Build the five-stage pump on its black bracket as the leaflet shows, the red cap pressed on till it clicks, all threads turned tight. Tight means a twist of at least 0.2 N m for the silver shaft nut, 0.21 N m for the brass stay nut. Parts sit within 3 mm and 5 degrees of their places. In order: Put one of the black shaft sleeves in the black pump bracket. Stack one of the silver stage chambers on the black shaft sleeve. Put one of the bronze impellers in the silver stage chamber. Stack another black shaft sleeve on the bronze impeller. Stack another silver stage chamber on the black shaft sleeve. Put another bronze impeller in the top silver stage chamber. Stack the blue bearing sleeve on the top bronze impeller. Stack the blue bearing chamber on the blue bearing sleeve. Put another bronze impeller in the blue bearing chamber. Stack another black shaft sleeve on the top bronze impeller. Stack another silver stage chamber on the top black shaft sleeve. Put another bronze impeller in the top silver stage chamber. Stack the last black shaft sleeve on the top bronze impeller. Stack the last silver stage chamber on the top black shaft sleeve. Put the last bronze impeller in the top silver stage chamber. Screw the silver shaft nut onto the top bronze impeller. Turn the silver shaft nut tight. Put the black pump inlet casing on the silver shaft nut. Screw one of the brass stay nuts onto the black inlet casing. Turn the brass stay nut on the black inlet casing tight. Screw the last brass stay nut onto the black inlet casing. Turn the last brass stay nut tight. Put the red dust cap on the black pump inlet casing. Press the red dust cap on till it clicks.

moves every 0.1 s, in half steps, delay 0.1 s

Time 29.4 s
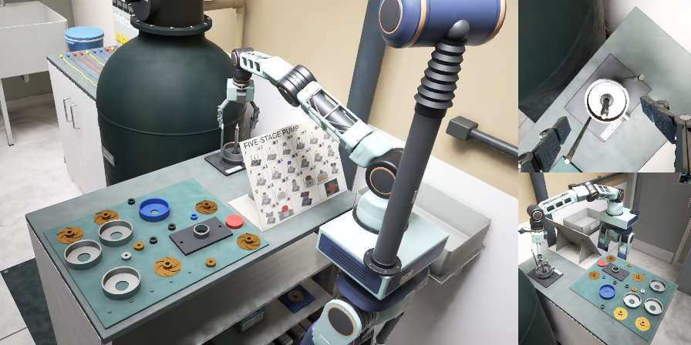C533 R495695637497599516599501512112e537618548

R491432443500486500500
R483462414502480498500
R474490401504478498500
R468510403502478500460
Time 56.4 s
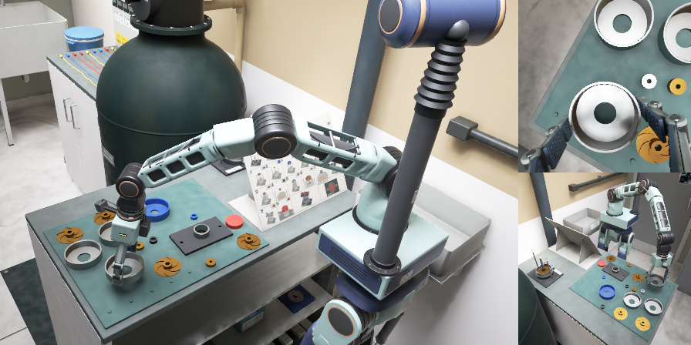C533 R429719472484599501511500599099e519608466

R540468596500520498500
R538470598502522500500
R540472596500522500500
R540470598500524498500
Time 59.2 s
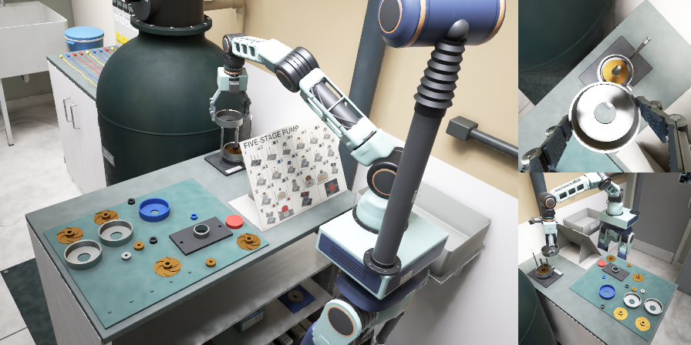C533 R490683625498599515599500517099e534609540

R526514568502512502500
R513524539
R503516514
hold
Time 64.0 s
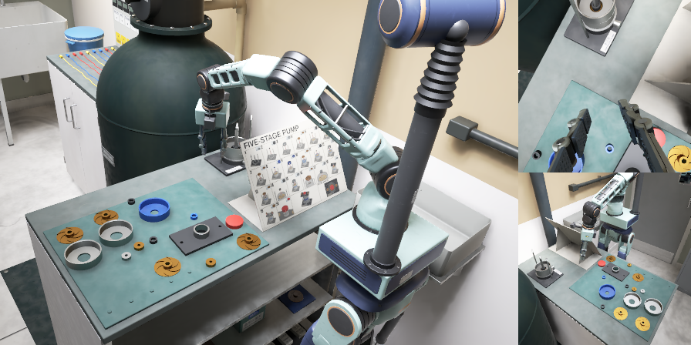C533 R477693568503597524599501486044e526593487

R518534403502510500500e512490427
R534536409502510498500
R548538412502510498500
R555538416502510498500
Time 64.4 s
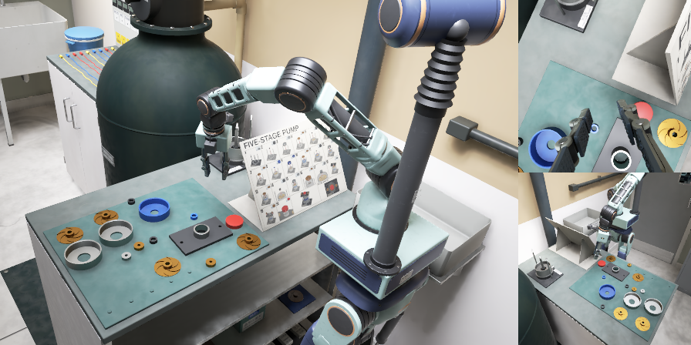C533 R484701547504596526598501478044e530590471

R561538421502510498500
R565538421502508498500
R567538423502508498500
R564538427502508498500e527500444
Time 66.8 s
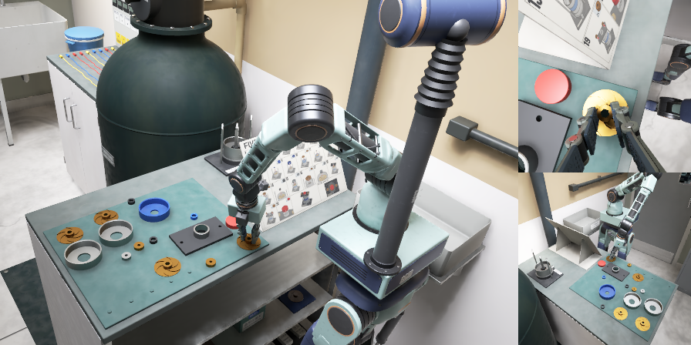C533 R510733516509595529595501467023e533596451

hold
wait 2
R500478500
R496452504500498500500
R480430520500494500500
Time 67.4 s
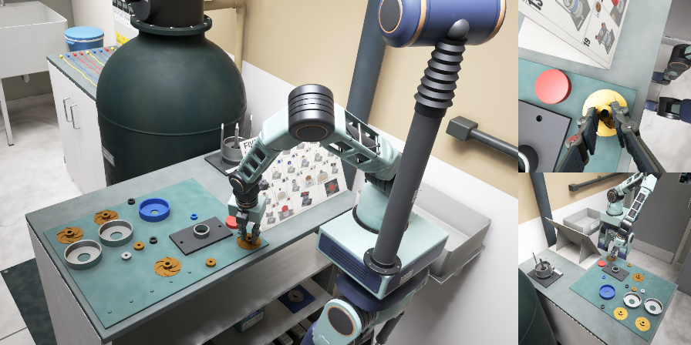C533 R510730516509595529595501468023e536593451

R462424541500490500500
R447434558500486500500
R438448571500482500500
R433458577500482500500
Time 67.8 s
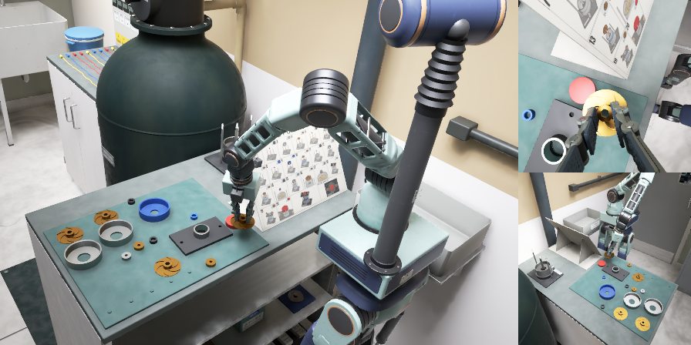C533 R501715526506596529597501476023e537588458

R435462577500482500500e474508546
R437462577502480500500
R441460579502480500500
R447460584500478502500
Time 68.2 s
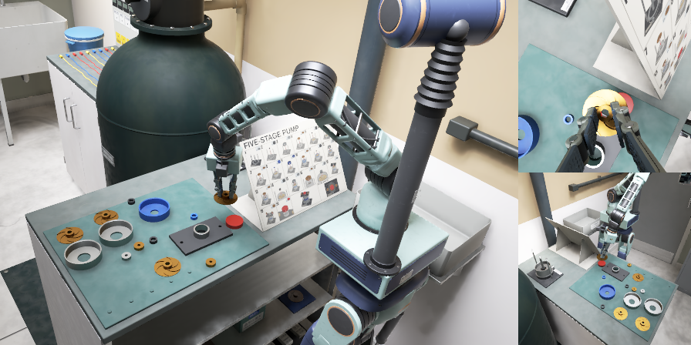C533 R486706543503595530600500491023e531589469

R452458588500476502500
R466460593502476502500
R480460597502474502500
R498464598500474502500
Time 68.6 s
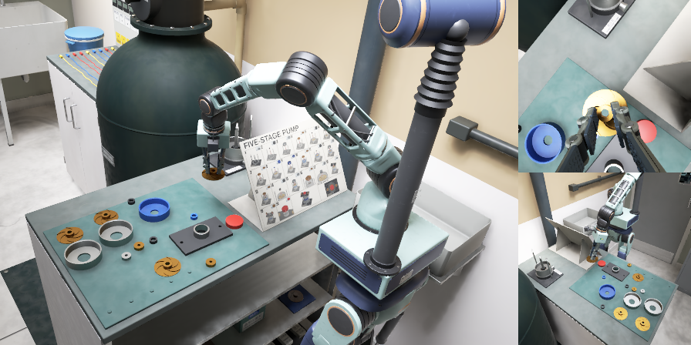C533 R477697563498595530600500509023e529588485

R509464601500474502500
R519468602500474502500
R526470599502474500500
R528472599502474500500
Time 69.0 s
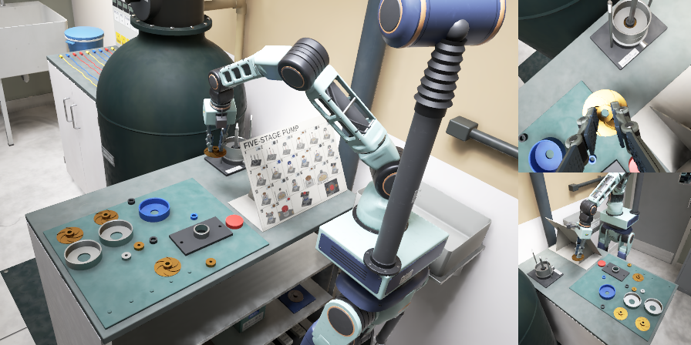C533 R480690586491596528596500528023e533586502

R530472599500474500500e520502570
R532474601500474500500e520508572
R532476599502474502500e524512574
R532480601502476502500
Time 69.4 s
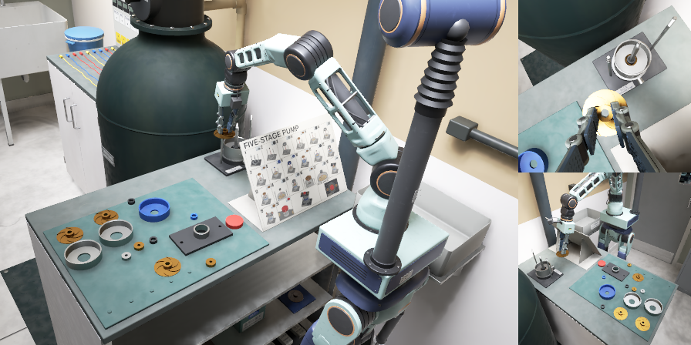C533 R486684608487596526588500547023e538588519

R530484599502478500500
R530492601502478500500
R528502597502480502500
R522518570502488502500
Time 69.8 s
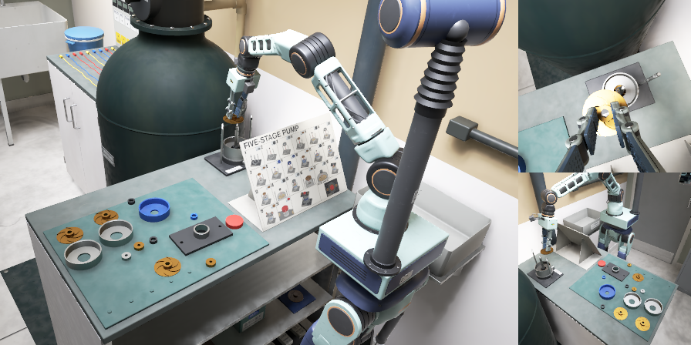C533 R493681630482595524579499561023e543597537

R511530535
R503522512
hold
R500498500500500500500
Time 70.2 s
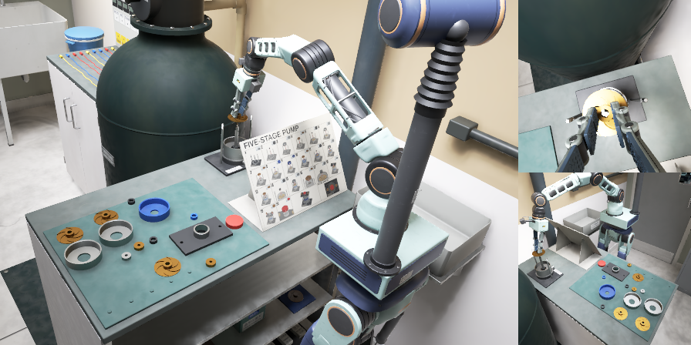C533 R495686637481595524577499564023e543600542

hold
R500500498
hold
R500502500
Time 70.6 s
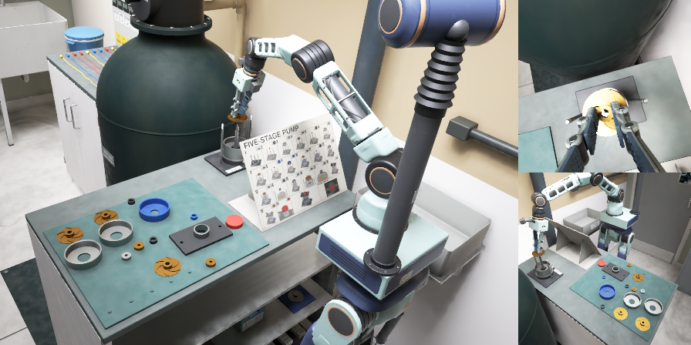C533 R496686637481595524577499564023e543600542

R500520500
R500540502
R500542502
R500534500
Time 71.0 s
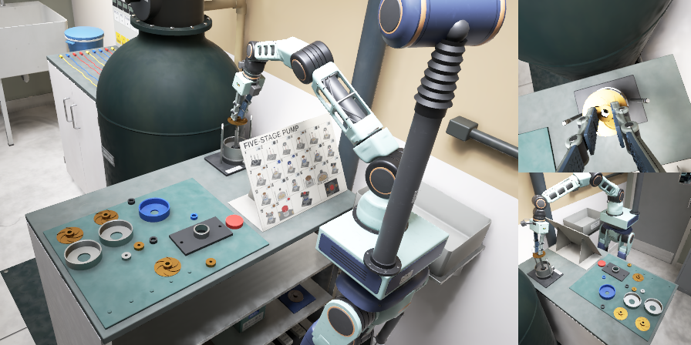C533 R495692638481595524577499564023e542603543

R500524498
R500518498
R500518500
R500526500
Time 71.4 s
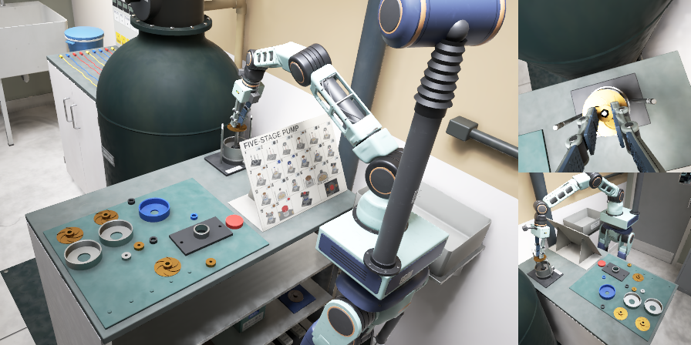C533 R496697637481595524577499564023e542604543

R500548500
R500566500
R500570500
R500562500
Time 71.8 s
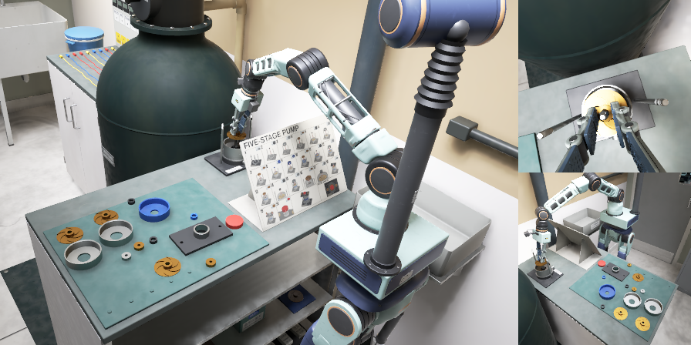C533 R495709638481595524577499564023e540610546

R500546498
R500524500
R502508500e492508499
Re492506497
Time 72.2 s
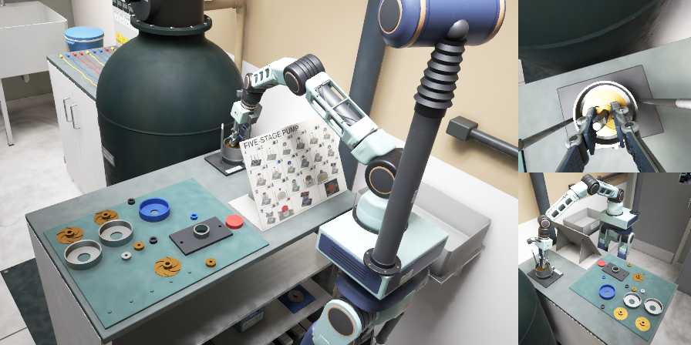C533 R495718638481595524577499564023e539613547

hold
hold
R500500500500500500515
hold
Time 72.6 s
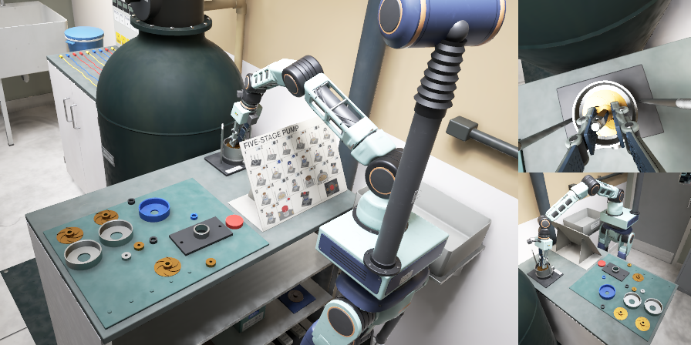C533 R496718638481595524577499564023e539613547

hold
hold
hold
hold
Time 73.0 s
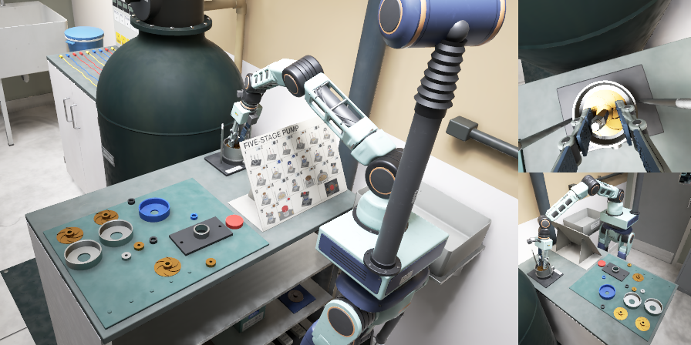C533 R496718638481595524577500564038e539613547

R500478500
R500450500
R500420500
R498406498
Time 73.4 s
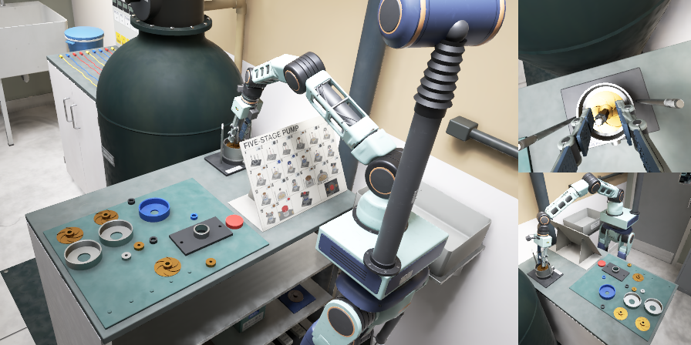C533 R496707638481595524577499564038e540608545

R498398498
R497402490
R487426459498490498500
R474456428498482498500
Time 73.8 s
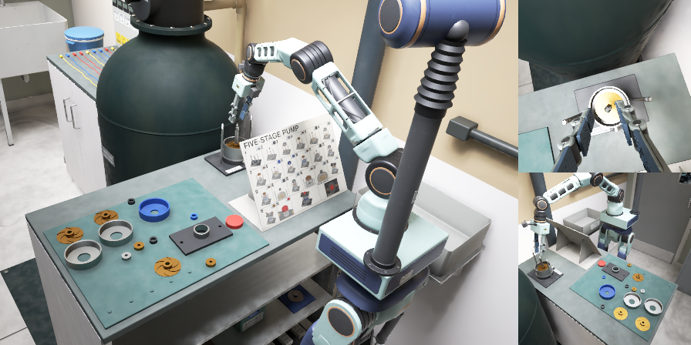C533 R494687633480595523575499566038e543598539

R466484409498478498500
R464500403498476498500
R464508405498476498500
R462510402498476498500e496470451
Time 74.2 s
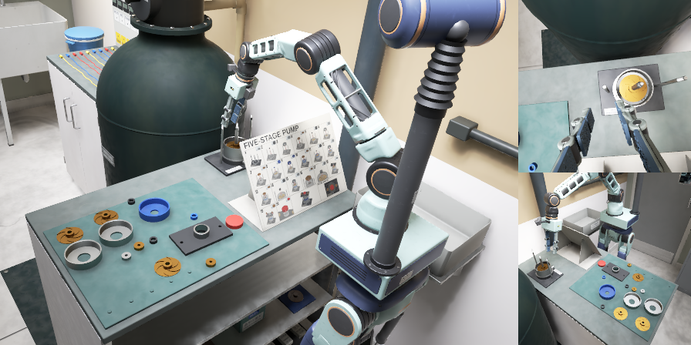C533 R487686613478596519562499579038e543588528

R462510400498474498500e496472453
R464510403498474498504e501476460
R466512407498474500500e503482464
R464514405498472500500e501484466
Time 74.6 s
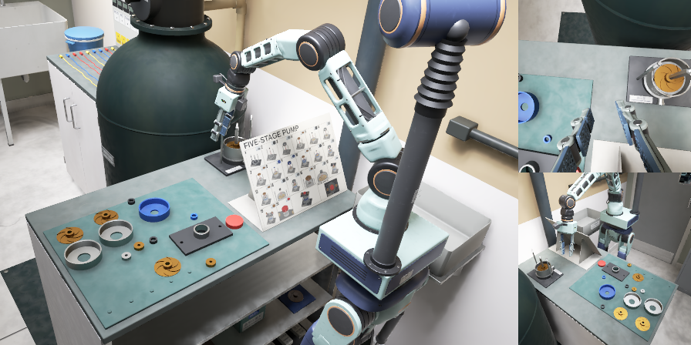C533 R479688591475596514545499589042e543583518

R464514403498472498500
R464518403498472498500
R466524405498474498500
R466530405498474498500
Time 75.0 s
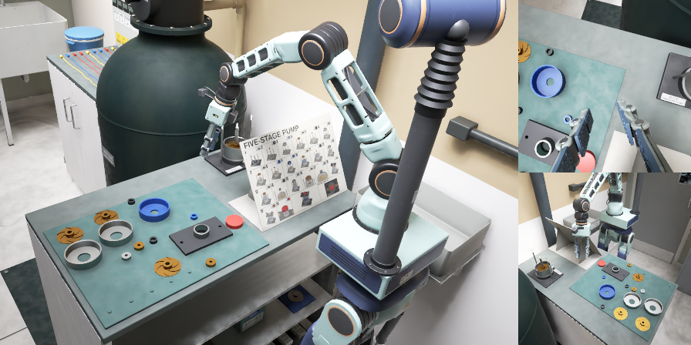C533 R471692569474596508526499597042e543580511

R468538407498472498500
R473548413498472498500
R483564422498472498500
R491576435500474498500
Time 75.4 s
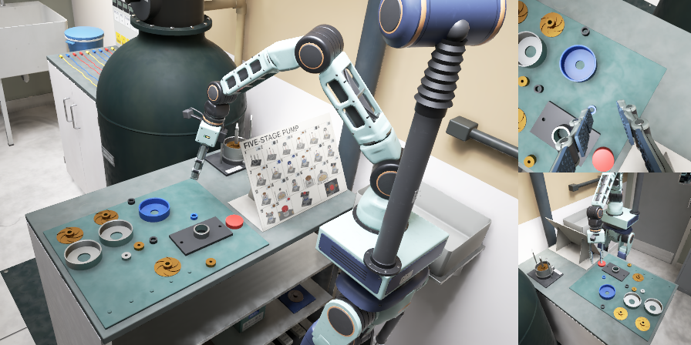C533 R465703550475597502504499600042e539582508

R500586452500478500500
R505592466498482500500
R505574486
R502552496
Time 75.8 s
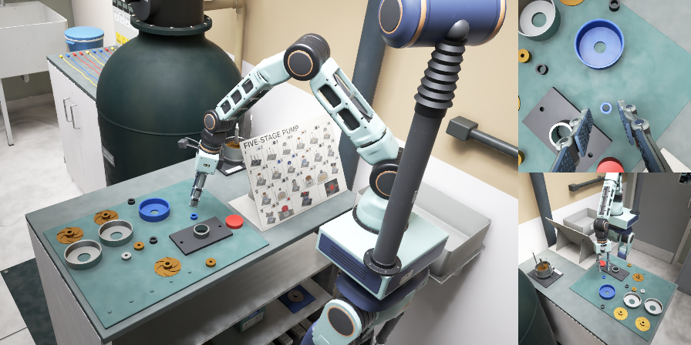C533 R466722542476597498492500600042e534589512

R502528498
hold
R500500502
hold
hold
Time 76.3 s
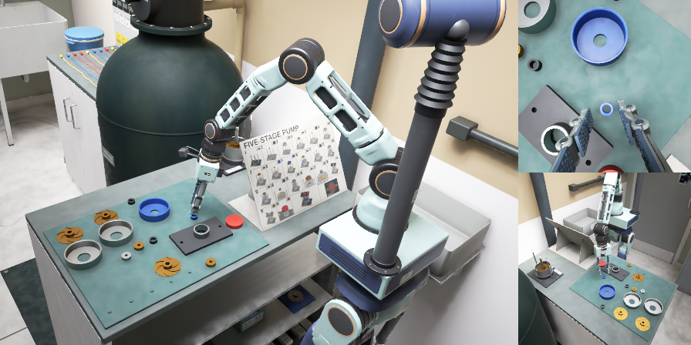C533 R466725542476597498492500600042e532591514

hold
R500524500
R500546500e479526506
R500544500e481526506
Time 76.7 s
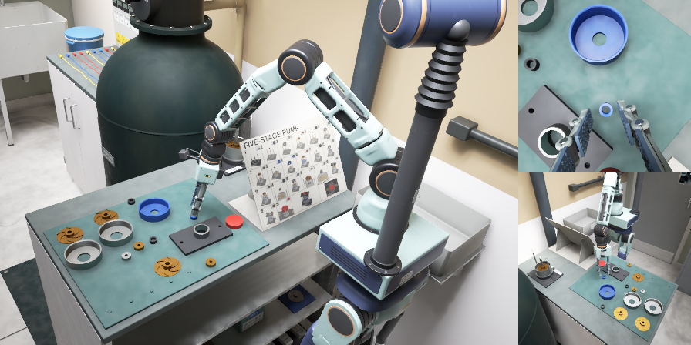C533 R466730542476597498492500600042e530594515

R498528500
R500514500
hold
hold
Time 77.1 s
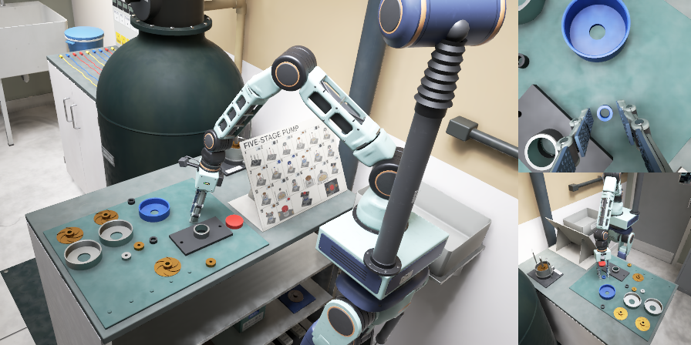C533 R466734542476597498492500600042e529597516

R500500500500500500470
hold
hold
hold
hold
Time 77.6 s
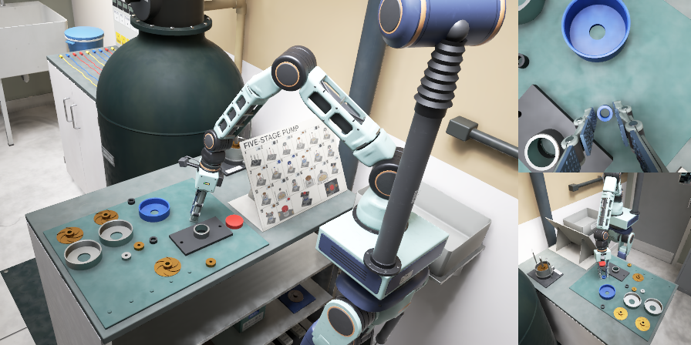C533 R466734542476597498492500600023e529597516

hold
hold
hold
R500476500
R500448500
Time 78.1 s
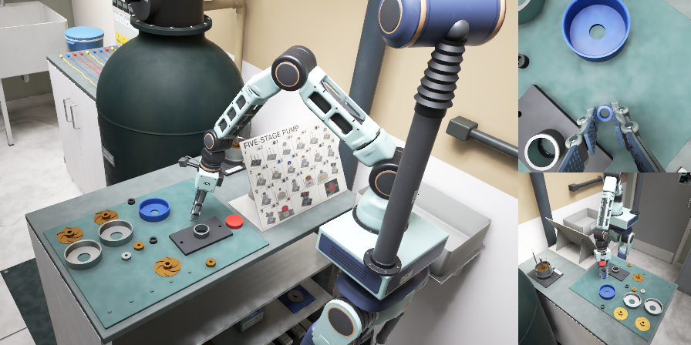C533 R466732542476597498492500600023e529595515

R497420506500504500500
R493406515500512500500
R491400531500518498500
R496406544500524498500
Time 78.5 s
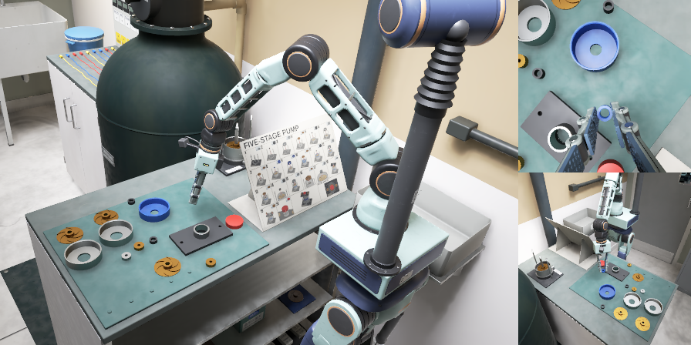C533 R464713546476597500500499600023e536586509

R505416563500528500500
R514430575500528500500
R523442588500528500500
R528454591500526500500
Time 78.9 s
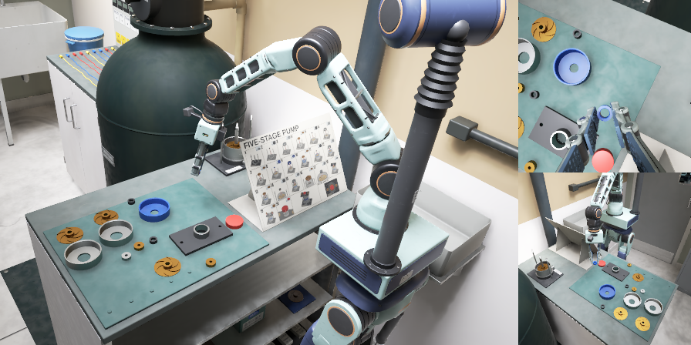C533 R467696562476597505521500598023e540582509

R532464597500526500500e504504520
R536472599502526500500
R536480597502526500500
R538482600500528500500
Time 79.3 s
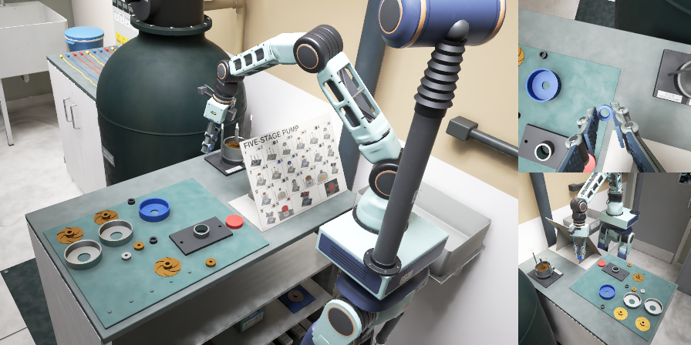C533 R475689583478597510540500592023e541583515

R538484600500526500500
R538486600502524500500
R538486598502524500500
R538486600502524500500
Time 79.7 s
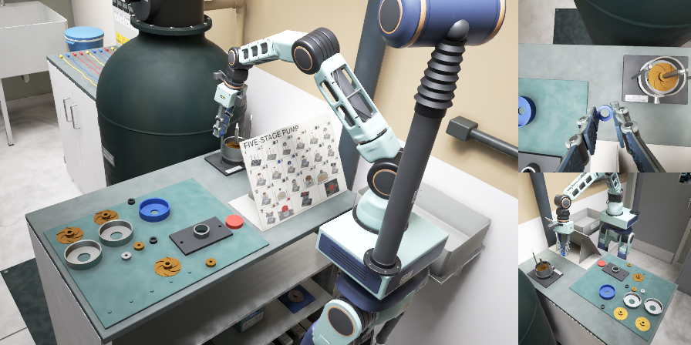C533 R483686605480597514557500582023e541589525

R538486602500524500500
R538486600500522500500
R538490598502522500500
R536498591502520502500
